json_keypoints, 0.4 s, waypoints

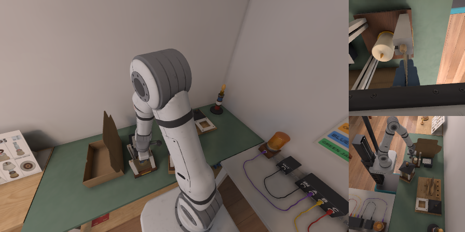R 378 165 152, 1 22 -97, -100 1 0, 2. Base. Camera 0 117 799, 68 -29 -67, -39 -92 0
{"arm": {"points": [377.5, 138.1, 268.6, 389.3, 164.7, 151.7, 367.1, 164.9, 151.6]}, "base": [0.0, 0.0, 0.000]}

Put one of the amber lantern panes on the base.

{"arm": {"points": [377.6, 138.1, 264.4, 388.5, 164.7, 147.5, 368.1, 164.9, 147.4]}, "base": [-0.1, 0.0, 0.000]}
